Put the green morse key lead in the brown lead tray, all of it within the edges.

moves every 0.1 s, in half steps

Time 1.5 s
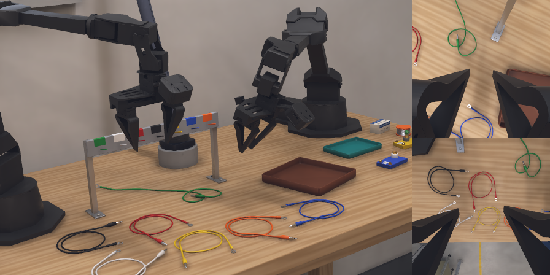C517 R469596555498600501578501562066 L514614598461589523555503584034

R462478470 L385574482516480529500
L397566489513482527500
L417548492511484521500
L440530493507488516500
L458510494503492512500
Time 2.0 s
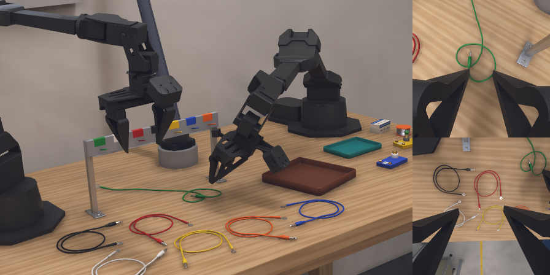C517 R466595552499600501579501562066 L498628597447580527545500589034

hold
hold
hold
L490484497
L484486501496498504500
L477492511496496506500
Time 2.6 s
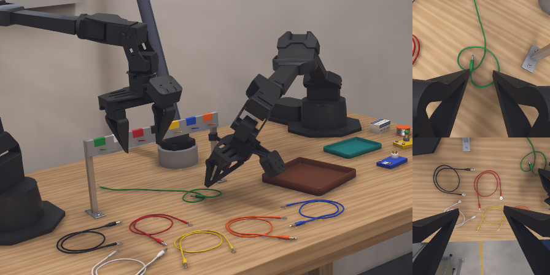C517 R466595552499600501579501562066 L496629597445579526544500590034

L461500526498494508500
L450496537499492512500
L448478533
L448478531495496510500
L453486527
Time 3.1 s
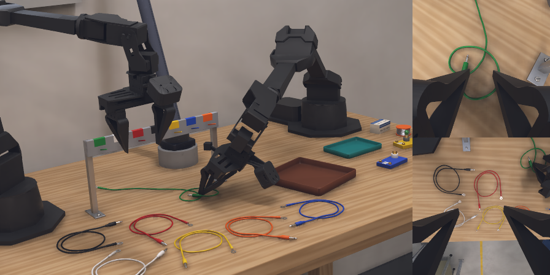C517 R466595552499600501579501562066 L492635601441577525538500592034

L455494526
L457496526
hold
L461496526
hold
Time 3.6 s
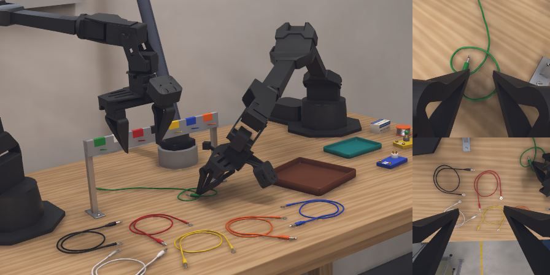C517 R465595552499600501579501562066 L491635601439576522536501593034

hold
hold
hold
hold
hold
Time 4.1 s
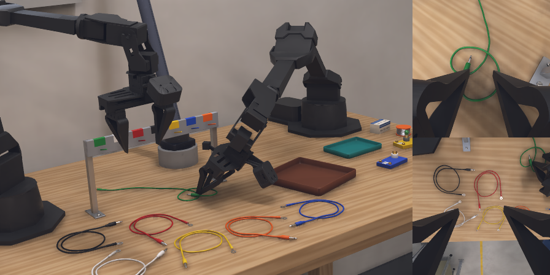C517 R465595552499600501579501562066 L491635601439576522536501593034

hold
hold
L480480509502508504506
L496464496504508504500
L500450492
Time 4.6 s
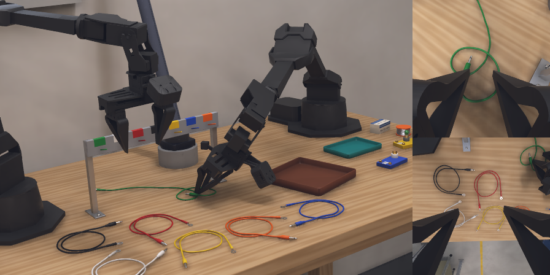C517 R465595552499600501579501562066 L490634603440576525538500592034

L507442486
L502450494
L492462506
L485466515
L477466523
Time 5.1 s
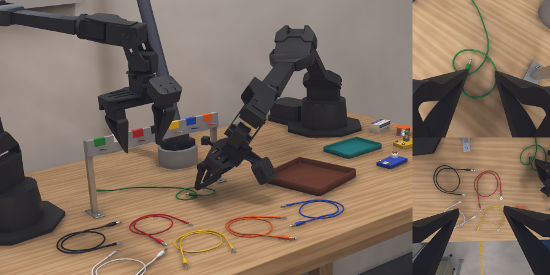C517 R465596552499600501579501562066 L491632603440575528539496592040

L473456521
L473446513490500507500
L476444507
L482444503
hold
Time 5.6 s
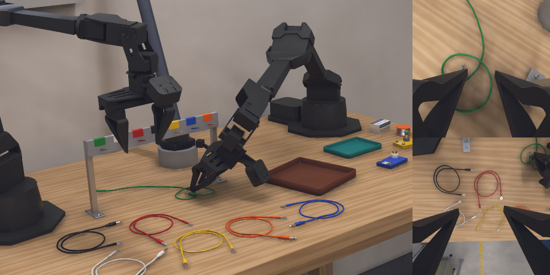C517 R465596552499600501579501562066 L488634607441575529539495592040

hold
hold
L490442493
hold
hold
L484446495488502507500
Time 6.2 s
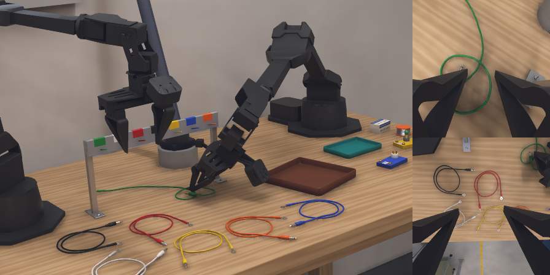C517 R465596552498600501579501562066 L487634607441575529539495592040

L480450495486504509500
L478458493
L479466491
L485476491
L489486491
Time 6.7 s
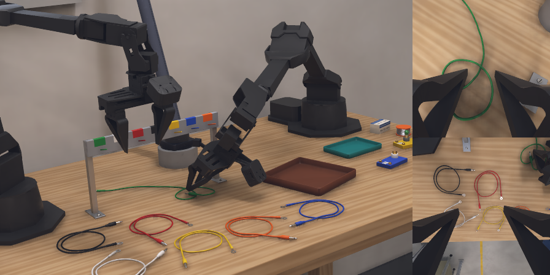C517 R465596552498600501579501562066 L486634607440575528541498591040

L491492490492500504500
L494496494
L496496496
hold
hold
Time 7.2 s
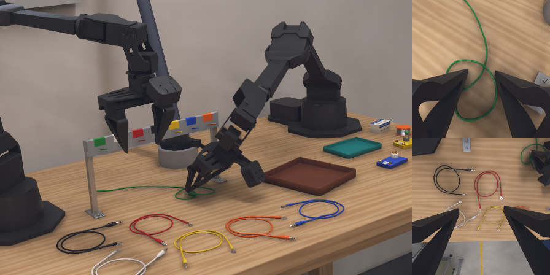C517 R465596552498600501579501562066 L485634606439575526541501591040

hold
L498494498498500502460
hold
hold
hold
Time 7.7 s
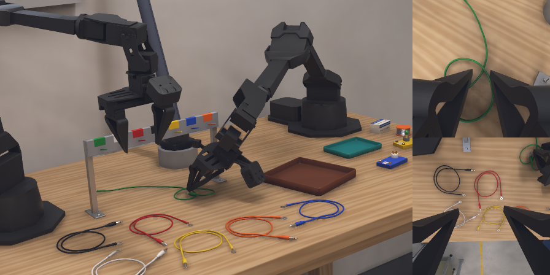C517 R465596552498600501579501562066 L485634606439575526541502591021

hold
hold
hold
hold
hold
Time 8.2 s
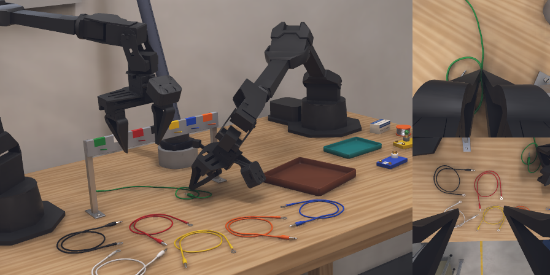C517 R465595552498600501579501562066 L485634606439575526541502591002

hold
hold
hold
hold
L502482494
L509470487
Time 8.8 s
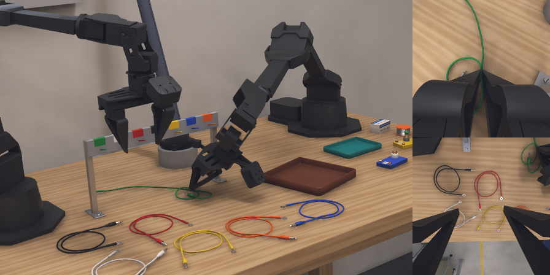C517 R465595552498600501579501562066 L485634606439575526541502591002

L531452472
L551434451
L575424438
L589418435496496500500
L594400451496490498500
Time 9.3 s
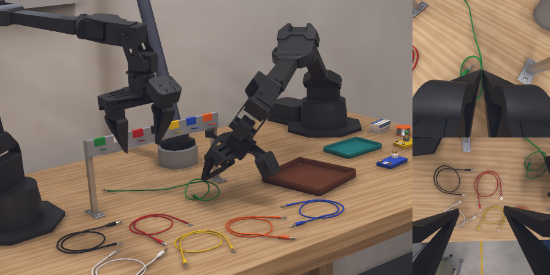C517 R465595552498600501579501562066 L494626600439575527541501591002

L590380469496480494500
L582350490493468490500
L574310504489460489500
L569298516487454487500
L567300522485452485500
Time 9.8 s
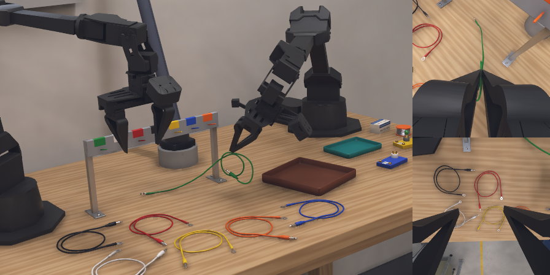C517 R465595552498600501579501562066 L510608597441579517521494598002

L566306529485450485500
L566310533485450483500
L572314532487450483500
L578320536487450483500
L592334539489452485500
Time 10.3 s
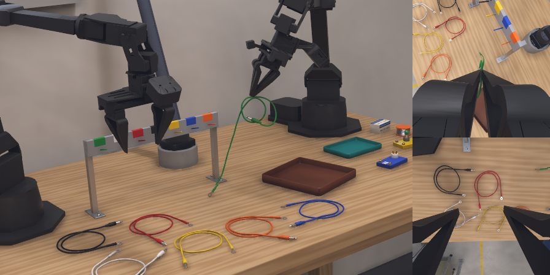C517 R465595552498600501579501562066 L523580602451587498487495599002

L606348542487452487500
L621378546489454491500
L633408547490456493500
L639442549494456492500
L641462549496456492500
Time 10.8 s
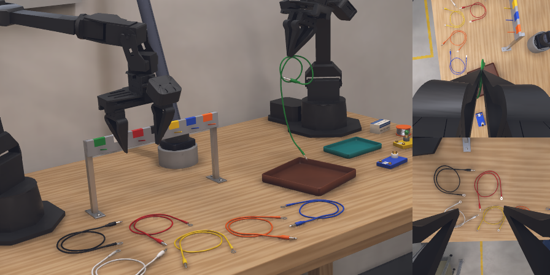C517 R465595552498600501579501562066 L545564608461591484457498590002

L635470545496456494500
L622474542496460494500
L596476537494468494500
L568476530494478496500
L539476524
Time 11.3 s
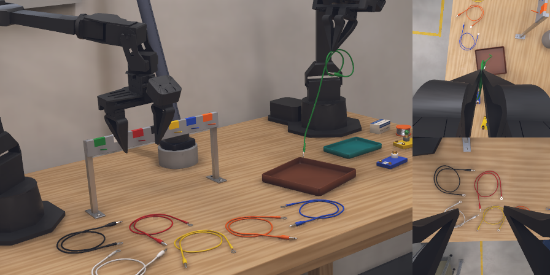C517 R465595552498600501579501562066 L566565614470593478437498578002

L521474517492492498500
hold
hold
hold
hold
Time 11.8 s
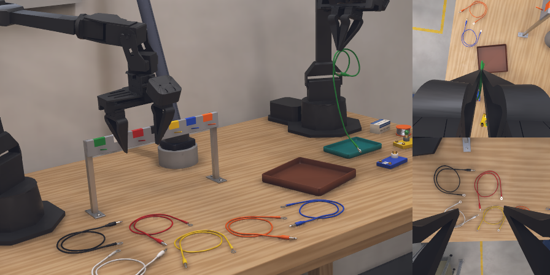C517 R465595552498600501579501562066 L569565615471593477435499576002

hold
hold
hold
hold
hold
